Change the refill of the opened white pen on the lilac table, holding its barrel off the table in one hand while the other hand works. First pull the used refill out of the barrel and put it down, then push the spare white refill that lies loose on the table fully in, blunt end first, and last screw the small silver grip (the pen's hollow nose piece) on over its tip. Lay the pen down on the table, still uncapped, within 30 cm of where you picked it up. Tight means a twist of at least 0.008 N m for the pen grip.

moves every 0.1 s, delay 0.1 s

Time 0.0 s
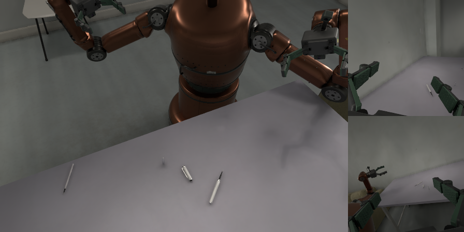C550 R441626470568507427427512433138e397706539 L597623393456507411420541543138e672692451

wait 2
L499501498500501498500
L497503495500502496500e497500496
L494505491500503493500e494500492
L490507488500504491500e491500488
R500499501 L487509484500505488500e489498485
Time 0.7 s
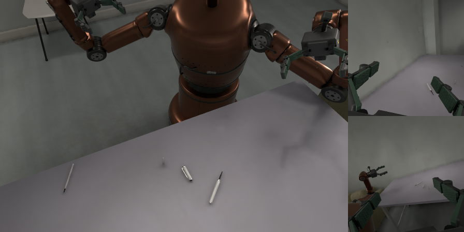C550 R441626470568507427427512433138e397706539 L596624391454510412423545545138e671692449

L484512481500507485500e487498483
L480515478500509481500e485497480
L474518474499511479500e481497477
L467522471499514476500e478495474
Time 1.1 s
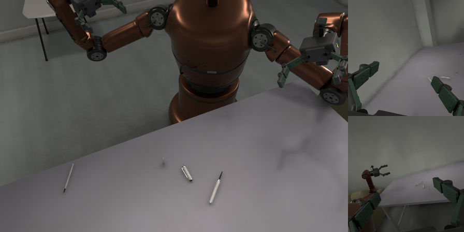C550 R441626471568507427427512433138e398706539 L591628385449519416438559551138e666691443

R500499500 L465522472497516474500e477492473
R502498500 L464522474496518471500e475489472
L461524476495519469500e474488472
R501500499 L459526477494521468500e473485473
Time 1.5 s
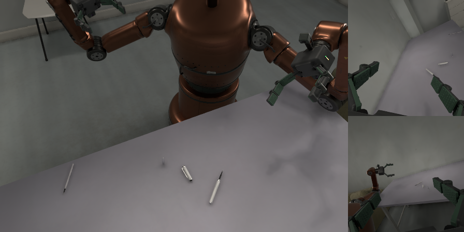C550 R440626471568507427427512433138e397706539 L577636375442535426472576558138e657687432

L457527479493524467500e473483474
L455528481492526467500e471481474
L454528483491528466500e469479474
L456528485490529466500
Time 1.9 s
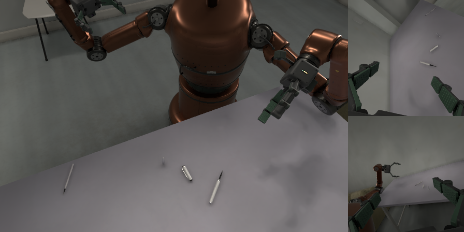C550 R441626470568507427427512433138e397706539 L562646367441554440522582552138e647680423

L460526487490530466500
L465526488490530467500
L469524489490530468500e472472483
L474522490491529470500e476471487
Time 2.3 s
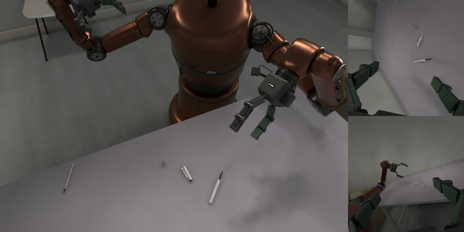C550 R441626470568507427427512433138e397706539 L548656362448572454570567526138e635671415

L479519491491528471500e477469489
L485516492492526473500e478471491
L489514492493525475500e480473493
L493511492495523477500e482474495
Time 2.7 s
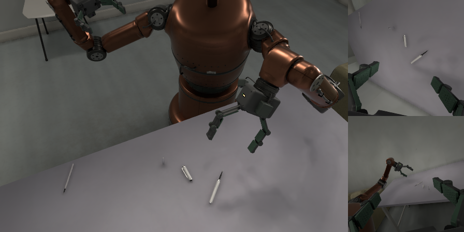C550 R441626470568507427427512433138e397706539 L541663359462584462592538491138e627660411

L497508493496521479500e483475496
L500505493496518482500e485477497
L501504494497515484500e490481499
L502502495498512487500e490484499
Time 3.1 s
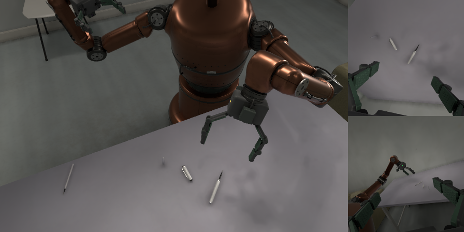C550 R440626470568507427427512433138e397706539 L539666356475591466593513466138e622652410

L503501496498510490500e492488499
L502500497499507493500e495491500
L502500498499504495500
hold
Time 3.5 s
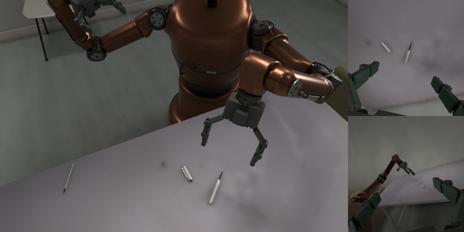C550 R441626470568507427427512433138e397706539 L540666354482593467589501455138e619648410

hold
hold
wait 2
L500503500500500500460
L500507499500501500460
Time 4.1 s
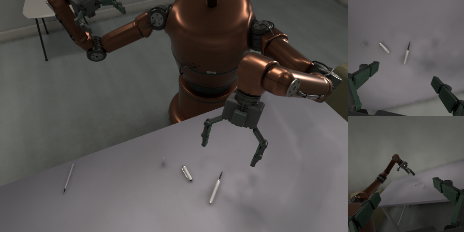C550 R440626470568507427427512433138e397706539 L540666354483593467589500455138e619647410

L499515498500500500460
L498520496500500501460
L498525496500500501460
L498526496500500500460
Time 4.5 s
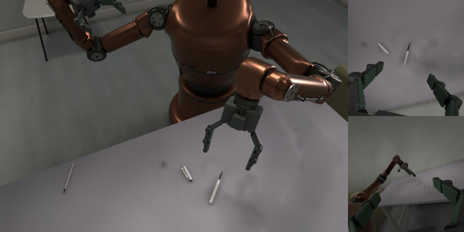C550 R440626470568507427427512433138e397706539 L540672353483593467589500454112e620651410

L498526496500500500460
L498526496500500500460
L498523496500500500460
L499520497500500500460
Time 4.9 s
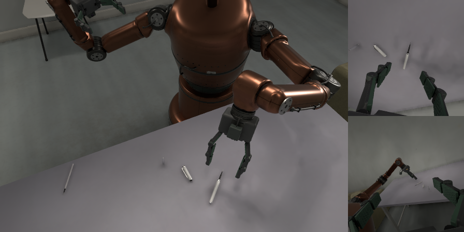C550 R440626470568507427427512433138e397706539 L539681351483593467589500454076e621655410

L499511498500500500460
L500506500500500500468
L500501500
hold
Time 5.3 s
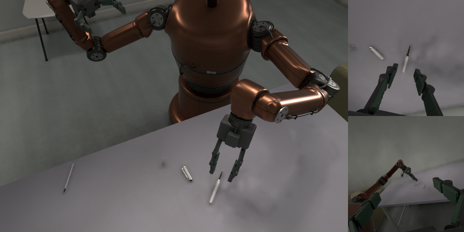C550 R441626470568507427427512433138e397706539 L539686351483593467589500454040e621657410

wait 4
L500499501
hold
hold
R501500500500500500460 L499504499500500500492
R501500500500500500460 L498509496500499500500
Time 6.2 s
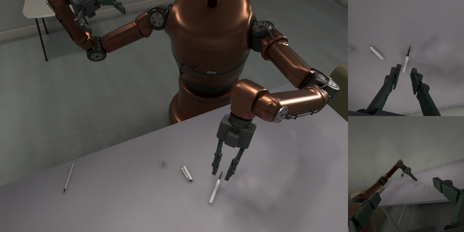C550 R440626470568507427427512433138e397706539 L538686351483593467589500454030e621657410

R500500500500500500460 L495519492500498500500
R500499500500500500460 L493525488500497500500
R500499501500500500460 L492528488500497500500
R501499501500500500460 L494526489
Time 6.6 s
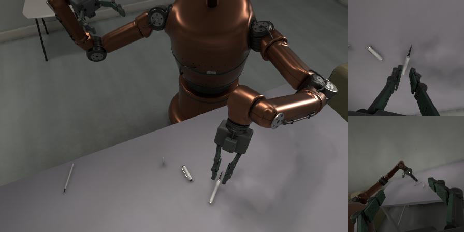C550 R440626470568507427427512433110e397706539 L537692348484593467590500457022e619660409

R500500501500500500460 L495520493
R500500500500500500460 L498513495499499500500
R500500500500500500460 L498507497
R500500500500500500460 L499505499
